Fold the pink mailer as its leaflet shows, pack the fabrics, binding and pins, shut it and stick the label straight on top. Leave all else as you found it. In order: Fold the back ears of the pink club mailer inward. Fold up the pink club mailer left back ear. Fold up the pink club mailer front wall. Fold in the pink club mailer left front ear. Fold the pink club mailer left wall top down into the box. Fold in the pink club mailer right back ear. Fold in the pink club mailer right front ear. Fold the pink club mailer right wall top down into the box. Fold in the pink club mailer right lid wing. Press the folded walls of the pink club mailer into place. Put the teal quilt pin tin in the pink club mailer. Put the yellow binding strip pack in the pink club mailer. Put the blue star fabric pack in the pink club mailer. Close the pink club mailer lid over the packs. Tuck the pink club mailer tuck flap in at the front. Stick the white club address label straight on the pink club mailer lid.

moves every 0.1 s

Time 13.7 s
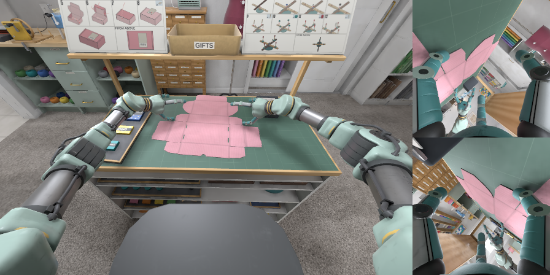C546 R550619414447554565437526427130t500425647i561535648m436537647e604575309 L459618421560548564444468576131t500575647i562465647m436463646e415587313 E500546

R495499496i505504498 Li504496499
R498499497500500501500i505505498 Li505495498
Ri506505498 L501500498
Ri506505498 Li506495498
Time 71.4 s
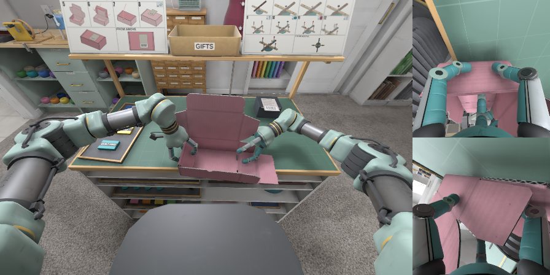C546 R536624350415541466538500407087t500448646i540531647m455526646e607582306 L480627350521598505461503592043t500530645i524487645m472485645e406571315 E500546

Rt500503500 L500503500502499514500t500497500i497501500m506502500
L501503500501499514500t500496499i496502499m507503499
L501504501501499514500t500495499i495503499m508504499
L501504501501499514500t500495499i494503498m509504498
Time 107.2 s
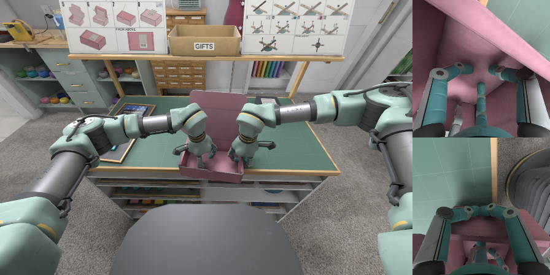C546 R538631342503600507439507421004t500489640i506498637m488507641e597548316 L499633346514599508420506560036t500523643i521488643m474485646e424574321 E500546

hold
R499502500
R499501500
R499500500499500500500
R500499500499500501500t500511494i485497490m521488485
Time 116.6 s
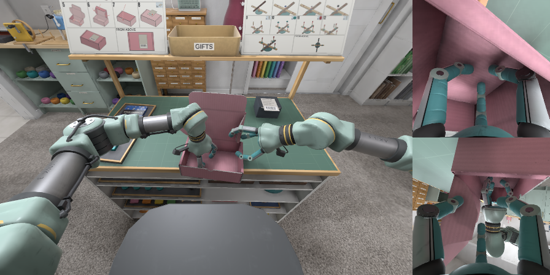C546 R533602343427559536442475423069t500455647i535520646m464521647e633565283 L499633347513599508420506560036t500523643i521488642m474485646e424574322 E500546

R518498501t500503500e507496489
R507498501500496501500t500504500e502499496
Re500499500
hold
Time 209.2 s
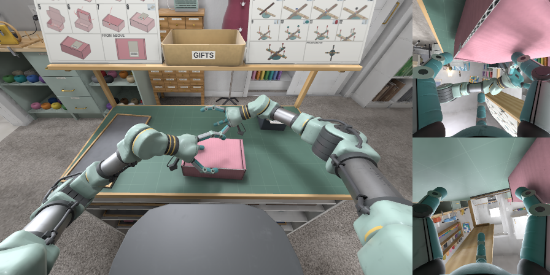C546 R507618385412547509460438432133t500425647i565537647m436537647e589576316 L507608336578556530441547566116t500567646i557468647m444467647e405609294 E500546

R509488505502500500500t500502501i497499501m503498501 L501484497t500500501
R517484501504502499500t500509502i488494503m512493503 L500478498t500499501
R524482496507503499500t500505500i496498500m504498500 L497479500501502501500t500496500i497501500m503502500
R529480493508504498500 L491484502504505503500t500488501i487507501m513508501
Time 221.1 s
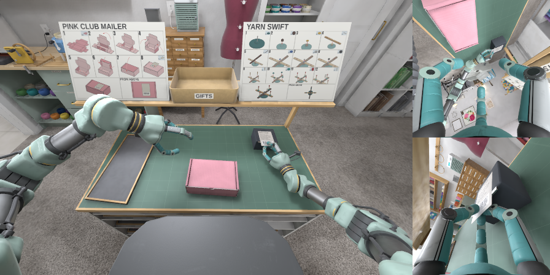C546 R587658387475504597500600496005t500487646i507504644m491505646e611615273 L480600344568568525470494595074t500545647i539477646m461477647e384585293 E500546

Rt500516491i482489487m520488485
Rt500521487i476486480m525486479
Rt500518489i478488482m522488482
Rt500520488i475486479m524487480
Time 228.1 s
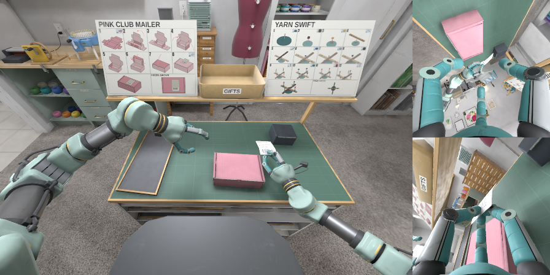C546 R572641358475504597500600496000t500492643i505503643m495503643e623615245 L495608352568569525472493596074t500545647i539477646m461477647e396589301 E500546

R461498477499500500500 L556526526502502502500
R461497477 L556526526
R460498477 L556527526502501502500
R461497478499500500500 L556527526502501501500
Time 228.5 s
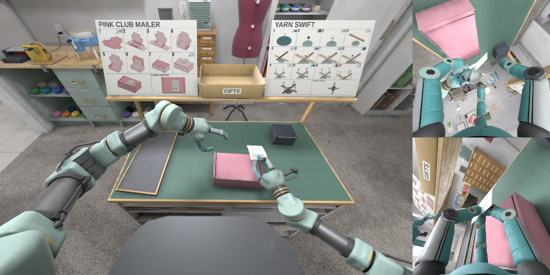C546 R560641351476505597500600495000t500492643i505503643m495503643e619619243 L514617361567570525474491596074t500545647i539477646m461477647e414593310 E500546

R461497478 L556527526503501501500
R461497478 L556527526502501501500
R463498479 L553526525502501502500
R473498484 L537518517
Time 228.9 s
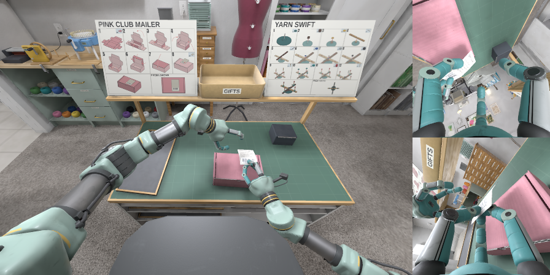C546 R547640344476506597500600494000t500492643i505503643m495503643e614624241 L533627370566571525476489596074t500545647i539477646m461477647e434596314 E500546

L519509508
R495498496500500500500
hold
hold
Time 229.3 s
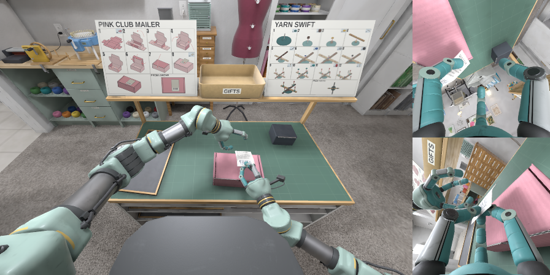C546 R545640343476506597500600494000t500492643i505503643m495503643e612625241 L536628371566571525476488596074t500545647i539477646m461477647e440596315 E500546

L499498499
hold
hold
L499498500
hold
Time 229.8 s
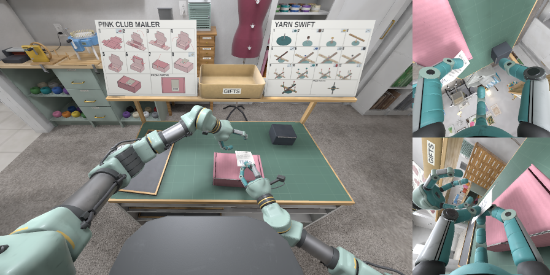C546 R545640343476506597500600493000t500492643i505503643m495503643e612625241 L536628371566571525476488596074t500545647i539477646m461477647e440596315 E500546

hold
hold
R499503500497500500500 L499498499
R499507501493500501500
R499511501491500501500
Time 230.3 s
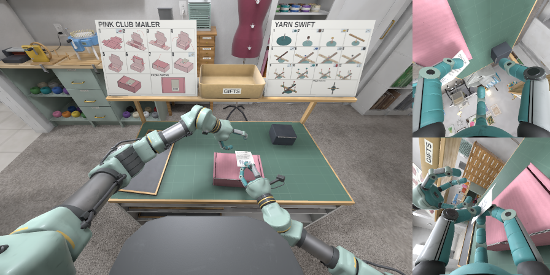C546 R545641343476508597500600492000t500492643i505503643m495503643e612625241 L536628372566571525476488596074t500545647i539477646m461477647e440596315 E500546

R499512501490500501500 L501499499
R499513500490500500500 L513505498
R499513501490500500500 L527512497
R499513501490500500500 L537520495
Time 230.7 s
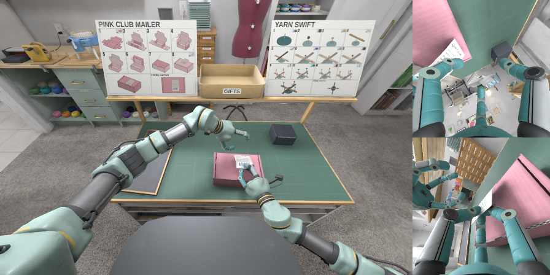C546 R545646344476519595499598480000t500492643i505503643m495503643e613624244 L539630372566571525476488596074t500545647i539477646m461477647e444596315 E500546

R499512501490500500500 L538525495
R500508500 L529533496
L517537498
L506533498
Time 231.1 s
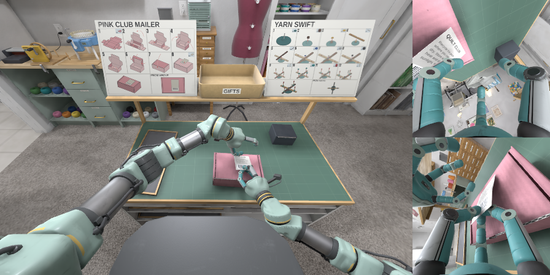C546 R545650344476528593498596471000t500492643i505503643m495503643e613623246 L549640371566571525476488596074t500545647i539477646m461477647e455600313 E500546

L501523498
L499515499
L500510499
L500506499
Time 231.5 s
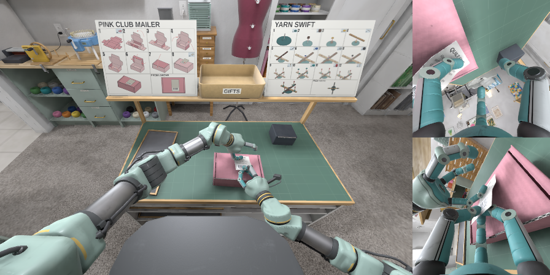C546 R545650344476528593498596471000t500492643i505503643m495503643e614623246 L550647371566571525476488596074t500545647i539477646m461477647e457603311 E500546

hold
hold
Li502500501
hold
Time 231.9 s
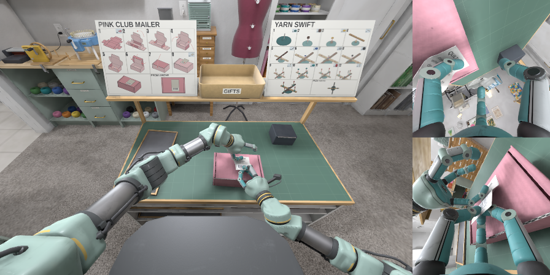C546 R545650344476528593498596471000t500492643i505503643m495503643e613623246 L550648371566571525476488596073t500545647i537478646m461477647e457603311 E500546

Li503500501
L499500499
L499501499i504500501
Rt500518488i476486479m524487480 L499502499
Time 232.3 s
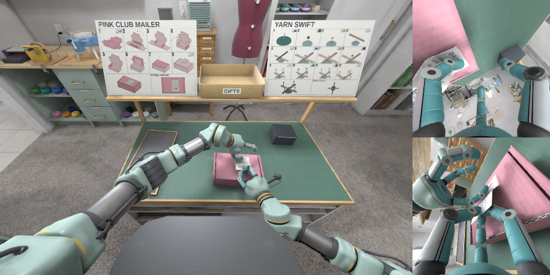C546 R545650344476528593498596471000t500492643i505503643m495503643e614623247 L550648371566571525476488596073t500545647i537478646m461477647e457603311 E500546

Rt500515491i480488484m520489485 L499504499i505500501
Rt500508496i489494493m510494493
Rt500501500i499500500m501500500 Li507499501
Rt500499500i501501500m499501500
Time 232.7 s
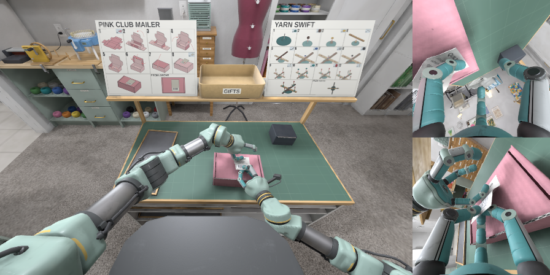C546 R545650344476528593498596471000t500491644i505503644m494503644e613623247 L551649371566571525476488596071t500545647i535479646m461477647e458603311 E500546

Rt500499499 Li510498501
hold
Li511497500
Rt500497500i504502500m498501500 Li512497500
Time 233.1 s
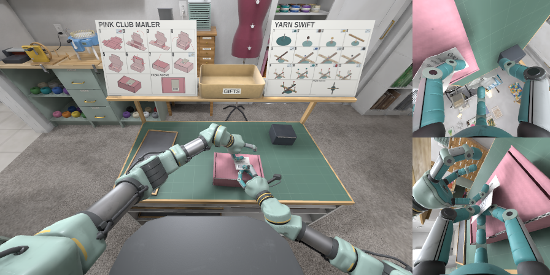C546 R545650344476528593498596471002t500489644i506504644m493504644e614623247 L551649371566571525476488596071t500545647i535479646m461477647e458603311 E500546

Rt500496500 Li513496500
Ri505502500m498501499
Rt500500499 Li514496501
R500499497t500502500i505501501
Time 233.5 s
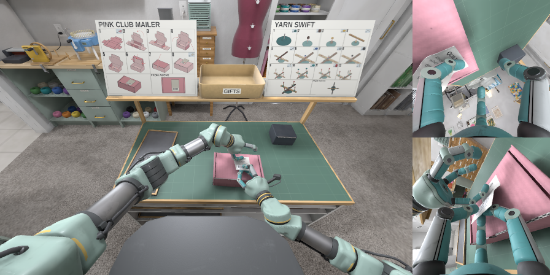C546 R545650344476528593498596471007t500486644i508505642m491505643e613623247 L551649371566571525476488596072t500545647i536479646m461477647e458603311 E500546

R501499493 Li515496501
R502500489i504501501
R502500487 Li515495501
R502500486t500497501i503502502m497502502 Li516495501
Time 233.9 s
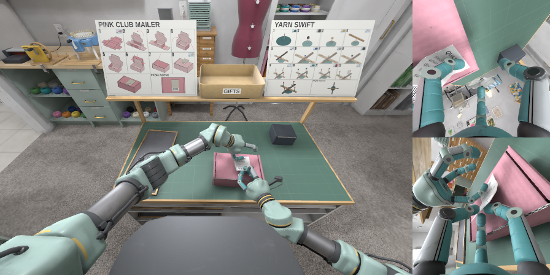C546 R545651342476528593498596471009t500488644i512506643m490506643e614623245 L551648371566571525476488596072t500545647i537479646m461477647e458603311 E500546

R502499487t500495502m495503503
R512497484t500495502i503502502m495503503 Li516495501
R529492478t500496502i502502502m496502502 Li517494501
R545488473
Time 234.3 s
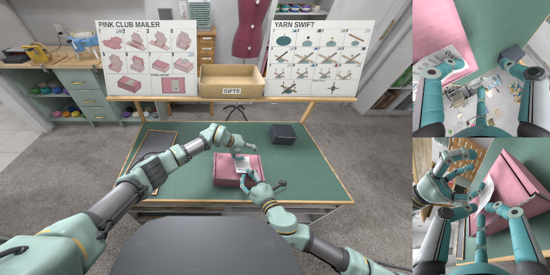C546 R549650337476528593498596471018t500483646i515508646m486508646e618620240 L551648371566571525476488596072t500545647i537478646m461477647e458603311 E500546

R555485469i501501501m498501501e544452472
R547486474t500499500 Li517494500
R529490483 Li517494500
hold
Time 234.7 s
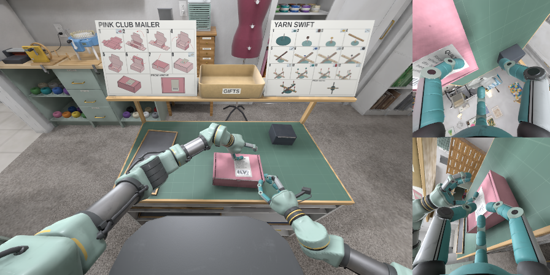C546 R564646329476528593499596471021t500481646i516509647m484509647e630606232 L551648371566571525476488596073t500545647i538478647m461477647e458603311 E500546

Li518493500
R499498500
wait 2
Li519493500
R505497499 L497502498
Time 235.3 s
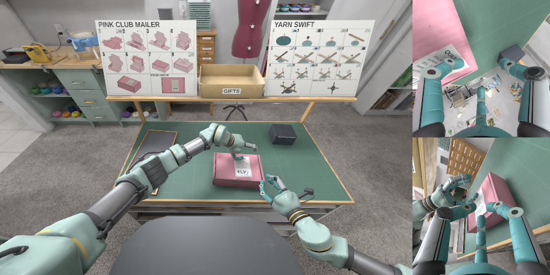C546 R565646328476528593498596471021t500481646i516509647m484509647e631605231 L551648371566571525476488596073t500545647i538478647m461477647e458603311 E500546

R515494498 L497497498
R526490496 L497493498
R531488495 L497489498
R533487495 L497489492
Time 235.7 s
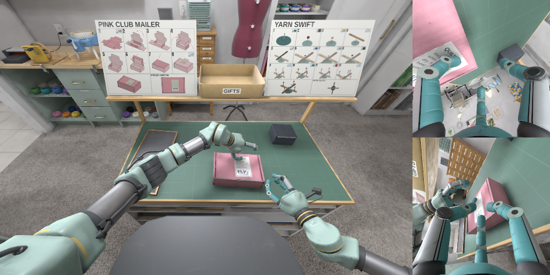C546 R572643327476528593498596471021t500481646i516509647m484509647e635599230 L550646371566571525476488596079t500545647i546475647m461477647e457602311 E500546

R533487495500501500500 L497492483i509496499
R533487495 L497496474i503499499
R533487494 L497498470i498501500
R527489495 L498501473i488504500
